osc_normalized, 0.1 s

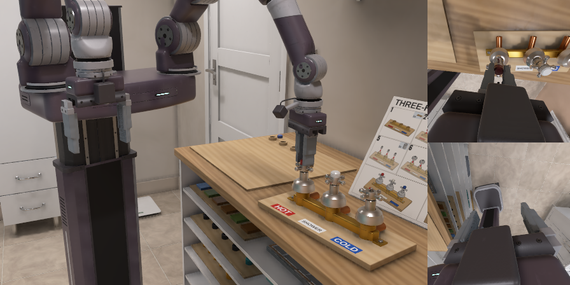R 356 -208 260, 0 0 -100, 0 -100 0, 94. L 459 282 140, 0 0 -100, 95 -31 0, 21. Base. Camera 1103 -543 491, -74 61 -29, 64 77 -1

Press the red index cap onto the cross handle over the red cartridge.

[0.000, 0.000, 0.000, 0.000, 0.000, 0.000, -1.00, -0.002, 0.002, 0.011, 0.000, 0.000, 0.000, 1.00, 0.000, 0.000, 0.000]
